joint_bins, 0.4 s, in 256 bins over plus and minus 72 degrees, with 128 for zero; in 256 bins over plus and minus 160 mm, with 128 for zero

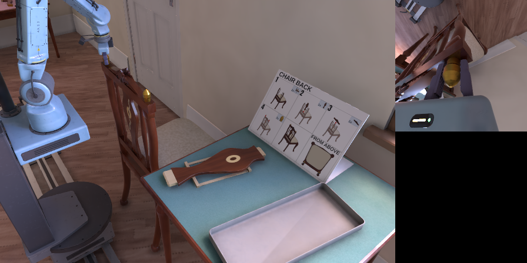R joints 21 9 40 130 -22 51 34, 384 92 980, -1 0 -100, 38 93 0, 28. Torso joints 473. Base. Camera -69 -1271 1645, 45 64 -62, 81 -58 0

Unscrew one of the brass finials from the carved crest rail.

144 128 146 131 125 128 55 0 128 128 128 128
